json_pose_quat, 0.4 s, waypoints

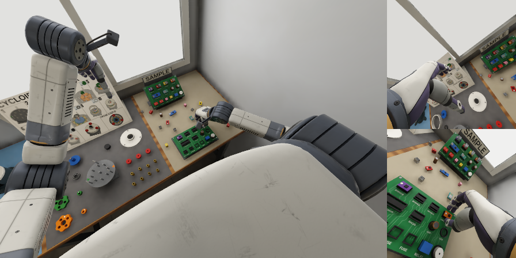R 443 -298 42, 0 0 -100, 100 5 0, 22, tips 15 28 124, 24 65 125, 7 65 126, -10 39 63, -22 39 57. L 610 19 335, 0 0 -100, -100 0 0, 96, tips 15 12 123, 21 -106 124, 4 -106 125, -13 -107 122, -28 -104 102. Base. Camera 108 -36 690, 44 -27 -86, -53 -85 0
{"right": {"position": [0.443, -0.298, 0.042], "rotation": [0.000, 0.690, 0.724, -0.003], "gripper": 0.022, "thumb": [0.015, 0.028, 0.124], "index": [0.024, 0.065, 0.125], "middle": [0.007, 0.065, 0.126], "ring": [-0.010, 0.039, 0.063], "little": [-0.022, 0.039, 0.057]}, "left": {"position": [0.610, 0.019, 0.335], "rotation": [0.000, 0.707, -0.707, 0.000], "gripper": 0.096, "thumb": [0.015, 0.012, 0.123], "index": [0.021, -0.106, 0.124], "middle": [0.004, -0.106, 0.125], "ring": [-0.013, -0.107, 0.122], "little": [-0.028, -0.104, 0.102]}, "base": [0.000, 0.000, 0.000]}

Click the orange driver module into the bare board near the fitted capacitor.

{"right": {"position": [0.443, -0.298, 0.049], "gripper": 0.021, "thumb": [0.015, 0.028, 0.125], "ring": [-0.010, 0.040, 0.065], "little": [-0.022, 0.039, 0.059]}}
